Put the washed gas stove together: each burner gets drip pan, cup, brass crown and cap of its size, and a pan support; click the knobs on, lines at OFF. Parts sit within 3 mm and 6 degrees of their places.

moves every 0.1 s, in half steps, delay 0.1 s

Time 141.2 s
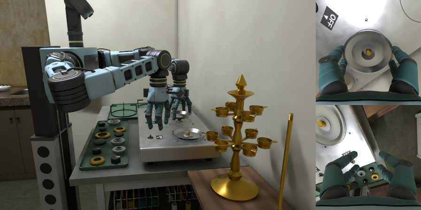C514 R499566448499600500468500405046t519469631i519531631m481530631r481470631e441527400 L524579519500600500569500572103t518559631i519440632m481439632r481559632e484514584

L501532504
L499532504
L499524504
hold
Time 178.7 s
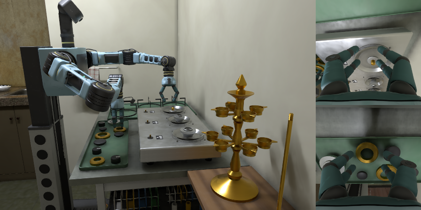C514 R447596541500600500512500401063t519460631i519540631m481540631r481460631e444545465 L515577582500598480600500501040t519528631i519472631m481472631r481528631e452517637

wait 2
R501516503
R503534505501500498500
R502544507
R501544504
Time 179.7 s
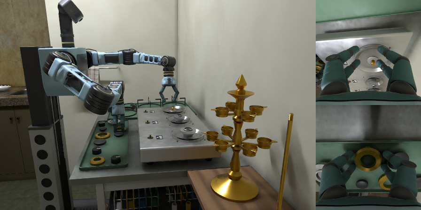C514 R447605542500600500512500401063t519460631i519540631m481540631r481460631e443548466 L515577582500598480600500501040t519528631i519472631m481472631r481528631e452517637

hold
Rt499500500
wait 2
R498502499500498500500t500512500i500488500m500488500r500512500
R498502499500496500500
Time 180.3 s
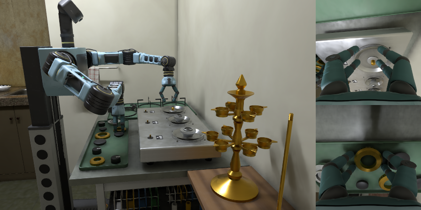C514 R447605542501600500512500401063t518461631i519539631m481540631r481460631e442548466 L515577582500598480600500501040t519528631i519472631m481472631r481528631e452518637

Ri500489500r500511500
Rt500501500i500497500m500499500r500502500
Rt500504499i500490499m500494499r500507499
Rt500508498i500485497m500489498r500512498
R498494499t500509498i500484497m500487498r500514497
R499482497m500488498
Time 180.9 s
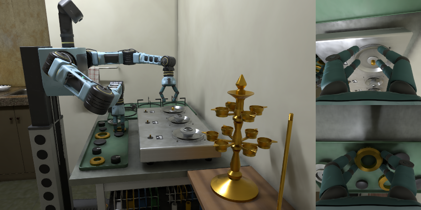C514 R447605542501600500513500401053t519466631i519535631m481536631r481465631e442548466 L515577582500598480600500501040t519528631i519472631m481472631r481528631e452518637

R501456496
R507428492
R524398478
R545384460
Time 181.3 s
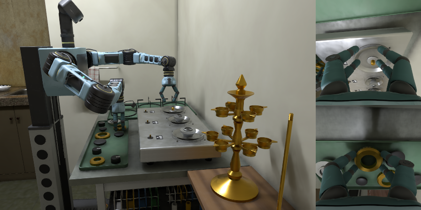C514 R448600541501600500513500401052t519466631i519535631m481535631r481466631e443546465 L515577582500598480600500501040t519528631i519472631m481472631r481528631e452517637

R569388439
R590406420
R605430406
R616450399
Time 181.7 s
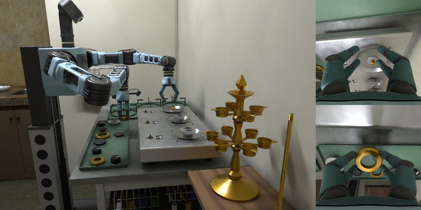C514 R457583534501600500514500401052t519466631i519535631m481535631r481466631e443537459 L515577582500598480600500501040t519528631i519472631m481472631r481528631e452517637

R619464396
R621472395500502500500
R622474393
R623476391
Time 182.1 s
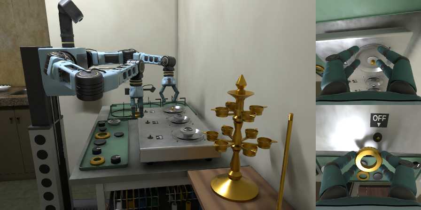C514 R476577518500600501513501401052t519466631i519535631m481535631r481466631e438531452 L515577582500598480600500501040t519528631i519472631m481472631r481528631e452517638

R623476391
R622476393
R620476392
R620476392
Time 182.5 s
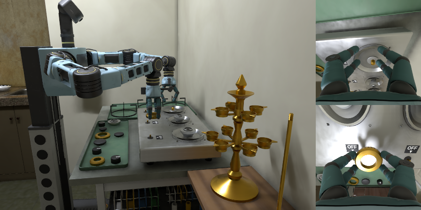C514 R496573501499600501513501401052t519466631i519535631m481535631r481466631e438529451 L515577582500598481600500501040t519528631i519472631m481472631r481528631e452517638

R622480393497502497500
R619484396
R607492407
R589502422
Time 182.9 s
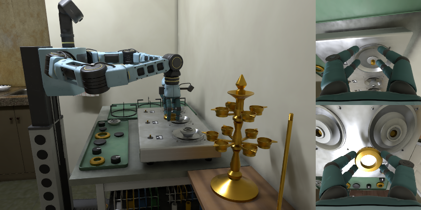C514 R515570485499600501512501401052t519466631i519535631m481535631r481466631e444526457 L515577582500598481600500501040t519528631i519472631m481472631r481528631e452517638

R563514443
R540522463
R521522480
R507516492
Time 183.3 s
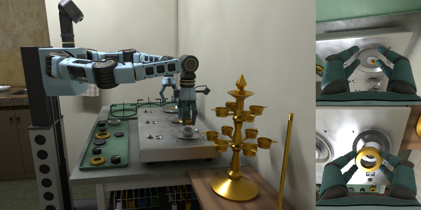C514 R528572474500600501512501401052t519466631i519535631m481535631r481466631e451524467 L515577582500598481600500501040t519528631i519472631m481472631r481528631e452517638

R501510498
R497504501
hold
hold
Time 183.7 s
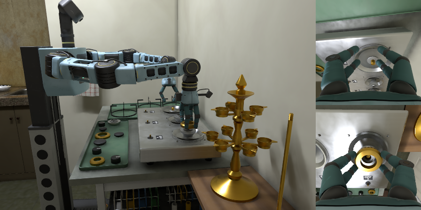C514 R529574473500600500512500401052t519466631i519535631m481535631r481466631e452524469 L515577582500598481600500501040t519528631i519472631m481472631r481528631e452517638

hold
hold
hold
R494494504
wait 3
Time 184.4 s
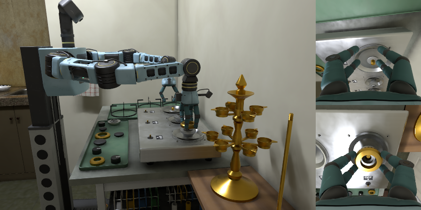C514 R529574473500600500512500401052t519466631i519535631m481535631r481466631e452524469 L515577582500598481600500501040t519528631i519472631m481472631r481528631e452517638

hold
R492504504
R491512503
R491518503
R492518504
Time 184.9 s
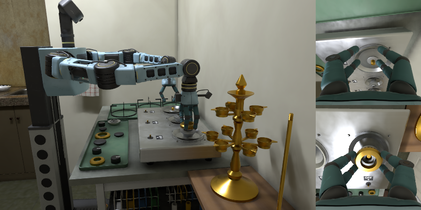C514 R529576473500600500512500401052t519466631i519535631m481535631r481466631e452525468 L515577582500598481600500501040t519528631i519472631m481472631r481528631e452517638

R494514504
R495508503
hold
R495500503
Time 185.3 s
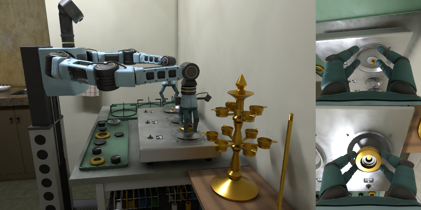C514 R529578473500600500512500401052t519466631i519535631m481535631r481466631e451526468 L515577582500598481600500501040t519528631i519472631m481472631r481528631e452517638

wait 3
Rt500506499i501489498m501491499r501510498
R497492503t500502500i500496500m500497500r500503500
R497480501t500499500i500501500m500501500r500499500
R493464502t500497500i500503500m500503500r500497500
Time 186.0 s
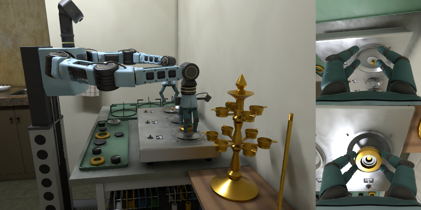C514 R529578473500600500512500401054t519466631i519536631m481536631r481466631e451526467 L515577582500598481600500501040t519528631i519472631m481472631r481528631e452517638

R473454498t500495500i500505500m500505500r500495500
R446456492t500494500i500505500m500505500r500494500
R404474483502500501500r500495500
R370494478
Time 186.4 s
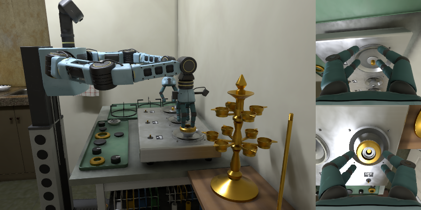C514 R525572473501600500512500401063t519460631i519540631m481540631r481461631e449525464 L515577582500598480600500501040t519528631i519472631m481472631r481528631e452517638

R347514472
R336526473
R332534474
R334536474
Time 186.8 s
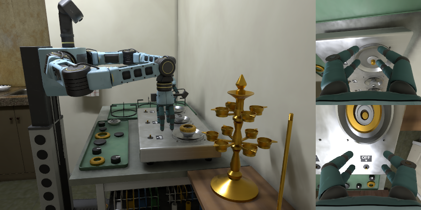C514 R503574468502600500512500401065t519459631i519541631m481541631r481459631e431526446 L515577582500598481600500501040t519528631i519472631m481472631r481528631e452517638

R334538474
R334538474
R334538474
R334538474
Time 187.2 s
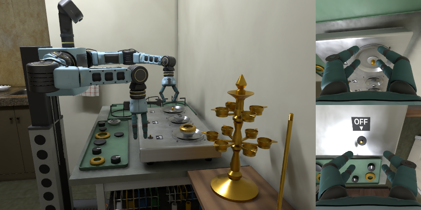C514 R478580463502600500512500401066t519459631i519541631m481541631r481459631e408522435 L515577582500598480600500501040t519528631i519472631m481472631r481528631e452518637

R334540474e356434501
R339544476e363436513
R357546480e386446521
R381548484e412456524
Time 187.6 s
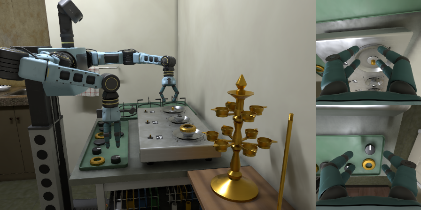C514 R453587459501600500512500401066t519459631i519541631m481541631r481459631e385511433 L515577582500598480600500501040t519528631i519472631m481472631r481528631e452518637

R415546489
R446542492
R470532496
R485522499
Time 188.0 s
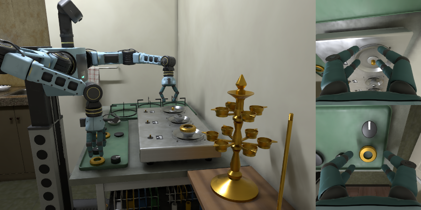C514 R440594456501600501512501401066t519459631i519541631m481541631r481459631e374505436 L515577582500598481600500501040t519528631i519472631m481472631r481528631e452518637

R493512502
hold
hold
hold
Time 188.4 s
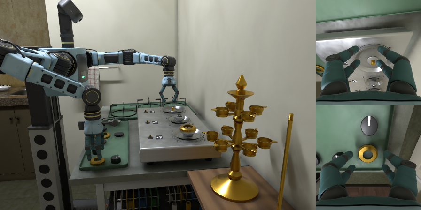C514 R439597456500600501512501401066t519459631i519541631m481541631r481459631e374505436 L515577582500598481600500501040t519528631i519472631m481472631r481528631e452518637

hold
hold
hold
R500500500
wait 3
R499516504498500499500t500505500i500495500m500495500r500505500
R501532504t500504500
R501542504t500504500i500496500m500496500
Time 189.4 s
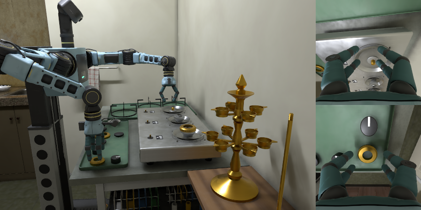C514 R439597456500600501512501401064t519460631i519540631m481541631r481460631e375505436 L515577582500598481600500501040t519528631i519472631m481472631r481528631e452518637

R499540502498500499500t500503500i500496500m500496500r500505500
R499530502t500507500i500491499m500491499r500510499
R497522501t499500500i500500499m500499500r500500501
Rt500498500i500502500m500502500r500497500
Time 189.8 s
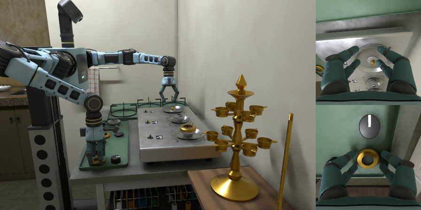C514 R439604456500600500512500401052t519466631i519534631m481534631r481467631e378507435 L515577582500598481600500501040t519528631i519472631m481472631r481528631e452518637

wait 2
Rr500496500
hold
Ri500501500
Rt500506500i500494500m500494500r500505500
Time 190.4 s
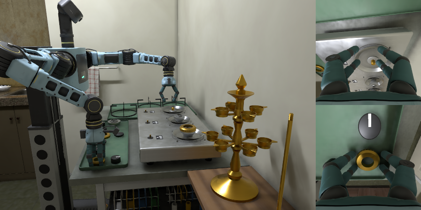C514 R439605456501600500512500401055t519464631i519536631m481535631r481464631e379507434 L515577582500598481600500501040t519528631i519472631m481472631r481528631e452518637

R497500501500498500500t500512500i500488500m500488500r500512500
R497500501500496500500
Rt500505500i500496500m500496500r500505500
R497502501t500501499i500497499m500495499r500503499
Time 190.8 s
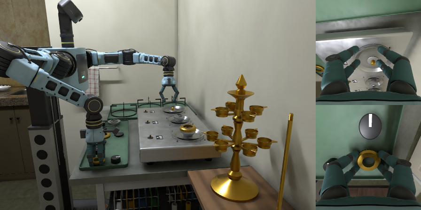C514 R439605456501600500513500401041t519472631i519529632m481530632r481471631e379507434 L515577582500598480600500501040t519528631i519472631m481472631r481528631e452518637

Rt500504498i500491497m500490497r500508498
R497500501t500506498i500488496m500487496r500511497
R497492501i500489497m500488497
R499478502i500491498
R504450508m500490498
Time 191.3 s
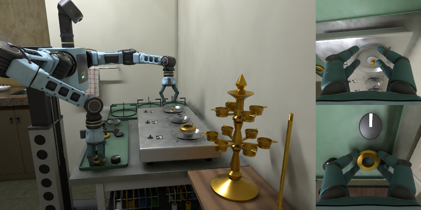C514 R439605456500600500514500401040t519471630i519527630m481528631r481471631e379507434 L515577582500598481600500501040t519528631i519472631m481472631r481528631e452518637

R516424516
R542404537
R572396557
R601406578
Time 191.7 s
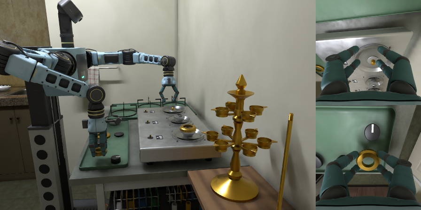C514 R443594459501600500514500401040t519471630i519527630m481528631r481471630e377506435 L515576582500598481600500501040t519528631i519472631m481472631r481528631e452518637

R620424590
R632444599
R635456606
R637462609501502498500e676572533
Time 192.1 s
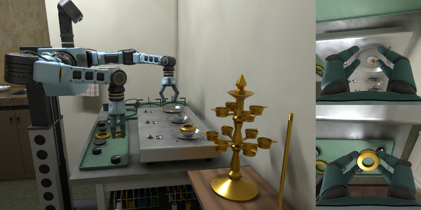C514 R462582472500600500514500401040t519471630i519527630m481528631r481471630e394515432 L515577582500598481600500501040t519528631i519472631m481472631r481528631e452518637

R637464609e675562556
R637464609e671546576
R639464609e661534592
R639466609e649520604
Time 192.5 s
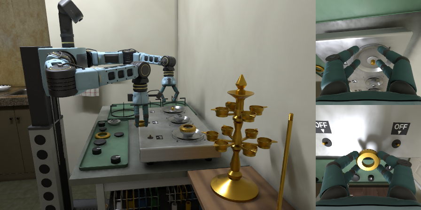C514 R483577489500600500513500401040t519471630i519527630m481528631r481471630e421526439 L515577582500598481600500501040t519528631i519472631m481472631r481528631e452517637

R639466607499502497500
R637470607
R636472604
R622482595
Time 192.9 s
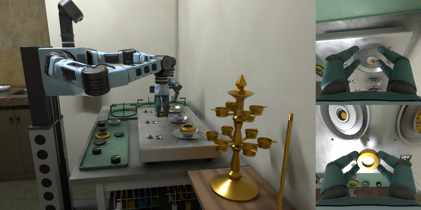C514 R505572506499600500512500401040t519471630i519527630m481528631r481471630e443528457 L515577582500598481600500501040t519528631i519472631m481472631r481528631e452517638

R602494580
R573508558
R549520535
R528522518
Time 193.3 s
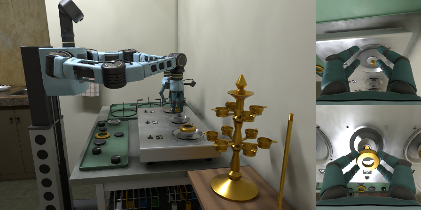C514 R521571519499600500512500401040t519471630i519527630m481528631r481471630e456526477 L515577582500598480600500501040t519528631i519472631m481472631r481528631e452517638

R513520506
hold
hold
hold
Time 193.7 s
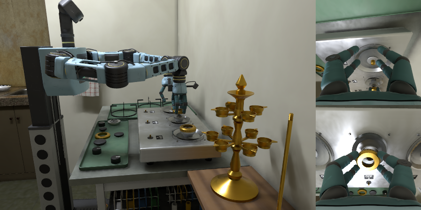C514 R524574520500600500512500401040t519471630i519527630m481528631r481471630e457526482 L515577582500598480600500501040t519528631i519472631m481472631r481528631e452517638

R498498499
R498498499
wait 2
R499506497
R500514494
R498520493
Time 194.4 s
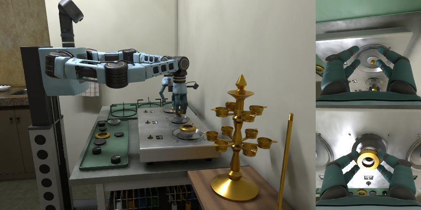C514 R524575520500600500512499401040t519471630i519527630m481528631r481471630e457526482 L515577582500598480600500501040t519528631i519472631m481472631r481528631e452517638

R497520495502500501500
R496514499
R496510499
hold
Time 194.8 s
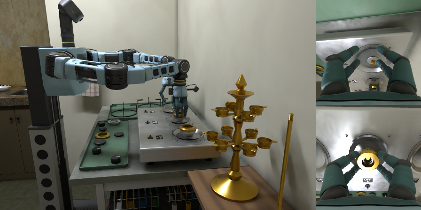C514 R524578519500600500512500401040t519471630i519527630m481528631r481471630e457528482 L515577582500598480600500501040t519528631i519472631m481472631r481528631e452517638

hold
R497500501
hold
hold
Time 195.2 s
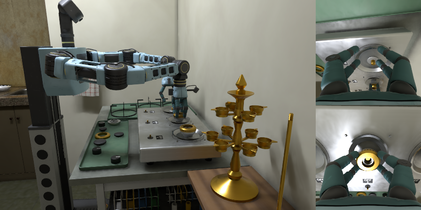C514 R524579519500600500512500401040t519472630i519527630m481528631r481471630e457528482 L515577582500598480600500501040t519528631i519472631m481472631r481528631e452517638

hold
Rt499505500i501493499m501492499r501508499
R496496501t500502500i500498500m500497500r500503500
R496482499t500499500i500501500m500501500r500499500
R494468500t500497500i500503500m500503500r500497500
R474454502t500495500i500505500m500505500r500495500
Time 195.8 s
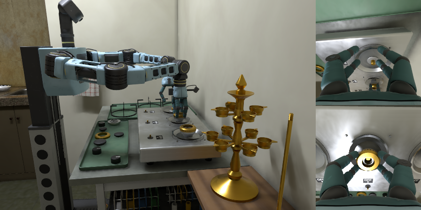C514 R524578519500600500512500401042t519471631i519529631m481530631r481470631e457528482 L515577582500598480600500501040t519528631i519472631m481472631r481528631e452517638

R446452503500504500500t500494500i500507500m500506500r500494500
R405468506500508500500
R371490508500514500500
R347510510499520502500
